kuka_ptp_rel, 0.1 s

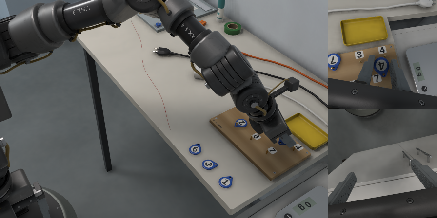R joints 131 -17 -122 76 -53 48 -172, 504 85 118, 0 0 -100, 0 100 0, 110. L joints -51 136 11 71 -49 2 -2, 586 724 61, 25 56 -79, 91 -42 0, 31. Torso joints 604. Camera 954 127 755, -61 39 -69, 54 84 -1

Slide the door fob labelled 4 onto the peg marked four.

L: PTP_REL {A1 -1.73, A2 0.16, A3 -0.05, A4 -3.29, A5 1.06, A6 1.73, A7 -1.17}
L: GRIP(0.6)
